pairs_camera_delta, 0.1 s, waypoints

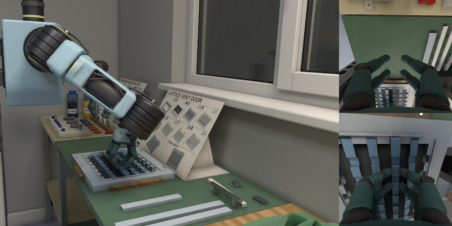R -174 181 1130, -17 98 9, -87 -11 -48, 11, tips 19 -13 130, 19 14 130, -19 13 130, -19 -14 130. L -324 11 1497, -3 98 17, 89 -5 46, 22, tips 19 19 131, 19 -19 131, -19 -19 131, -19 19 131. Base. Camera 421, 3 -98 -18

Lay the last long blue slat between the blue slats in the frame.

R: position x=+0 y=+1 z=+1 rotation rx=+0.0 ry=+0.2 rz=+0.2 grip=-11 thumb thumb_x=+0 thumb_y=+9 thumb_z=-3 index index_x=+0 index_y=-15 index_z=-6 middle middle_x=+0 middle_y=-15 middle_z=-6 ring ring_x=+0 ring_y=+15 ring_z=-6 | L: position x=+0 y=+0 z=+0 rotation rx=-0.3 ry=+0.0 rz=+0.0 grip=+1 thumb thumb_x=+0 thumb_y=-1 thumb_z=+0 index index_x=+0 index_y=+0 index_z=+0 middle middle_x=+0 middle_y=+0 middle_z=+0 ring ring_x=+0 ring_y=-1 ring_z=+0 | base forward=+0 left=-1 turn_left=+0.0
